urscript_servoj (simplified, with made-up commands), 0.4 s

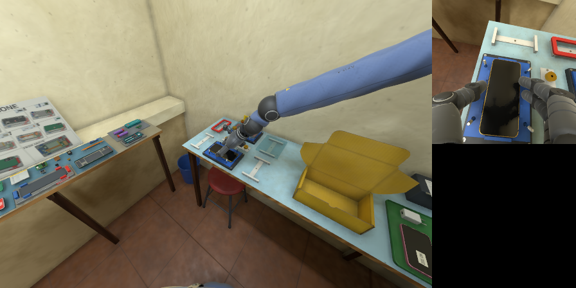R joints 118 28 -130 121 -26 -9 -158, 730 43 51, 32 48 -82, 89 -45 9, 67, tips 0 -46 176, 15 39 177, -15 48 178. Torso joints 556. Base. Camera 141 6 581, 76 10 -64, 12 -99 0
servoj([2.0620, 0.4884, -2.2672, 2.1060, -0.4557, -0.1620, -2.7647])
rq_move(142)
set_thumb([0.000, -0.046, 0.176])
set_index([0.015, 0.039, 0.177])
set_middle([-0.015, 0.048, 0.178])
set_torso([0.556])
set_base([0.000, 0.000, 0.0000])

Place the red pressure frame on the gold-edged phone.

servoj([2.1458, 0.4035, -2.2234, 2.0100, -0.6081, -0.0595, -2.4779])
rq_move(113)
set_thumb([0.000, -0.054, 0.176])
set_index([0.015, 0.052, 0.178])
set_middle([-0.015, 0.054, 0.178])
set_base([0.000, 0.000, 0.0002])
